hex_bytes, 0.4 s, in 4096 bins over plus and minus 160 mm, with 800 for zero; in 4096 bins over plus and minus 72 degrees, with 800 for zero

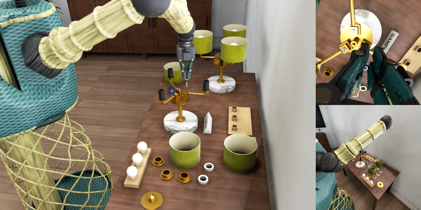R 89 646 1276, -1 100 -2, 100 1 1, 9. Base. Camera 937, -4 53 84, 100 7 0

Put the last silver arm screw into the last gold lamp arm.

8357C28817F98087C6FEE800800800
